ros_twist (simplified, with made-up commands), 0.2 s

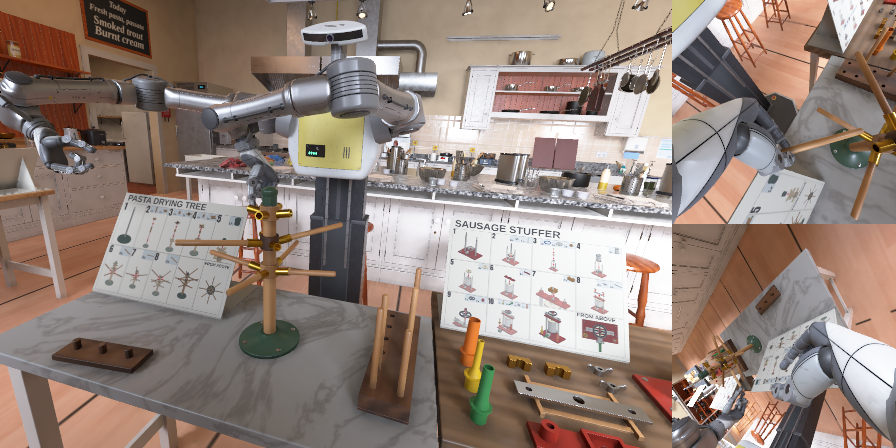R 485 -553 379, -23 97 -3, 32 4 -95, 13, tips 15 30 134, 17 71 136, 7 47 80, -11 43 71. L 394 -128 280, 47 -6 -88, 73 -54 42, 0, tips 17 -40 134, 17 -62 135, 7 -49 68, -11 -46 60. Base. Camera 1145 251 471, -94 -20 -27, -23 97 6

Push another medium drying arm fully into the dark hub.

right_twist: {linear: {x: 0.000, y: 0.000, z: 0.000}, angular: {x: 0.00, y: 0.00, z: 0.00}}
right_gripper: {position: 0.013}
right_thumb: {thumb_x: 0.000, thumb_y: 0.000, thumb_z: 0.000}
right_index: {index_x: 0.000, index_y: 0.000, index_z: 0.000}
right_middle: {middle_x: 0.000, middle_y: 0.000, middle_z: 0.000}
right_ring: {ring_x: 0.000, ring_y: 0.000, ring_z: 0.000}
left_twist: {linear: {x: 0.023, y: -0.089, z: -0.010}, angular: {x: 0.18, y: -0.42, z: 0.01}}
left_gripper: {position: 0.000}
left_thumb: {thumb_x: 0.000, thumb_y: 0.000, thumb_z: 0.000}
left_index: {index_x: 0.000, index_y: 0.000, index_z: 0.000}
left_middle: {middle_x: 0.000, middle_y: 0.000, middle_z: 0.000}
left_ring: {ring_x: 0.000, ring_y: 0.000, ring_z: 0.000}
cmd_vel: {linear: {x: 0.000, y: 0.000}, angular: {z: 0.00}}
